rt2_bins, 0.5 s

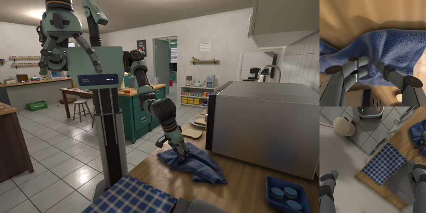R 623 13 1330, 0 0 -100, 0 100 0, 126, tips 0 -75 146, 12 74 147, -12 74 147. L 583 363 958, -12 32 -94, -94 -35 0, 15, tips 0 17 145, 12 -15 146, -12 -15 147. Camera 1132 167 1347, -94 19 -29, 21 98 -3

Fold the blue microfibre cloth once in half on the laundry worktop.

0 128 128 128 128 128 128 0 128 128 128 128 128 128 128 128 128 127 128 133 128 128 128 222 128 127 128 128 128 128 128 128 128
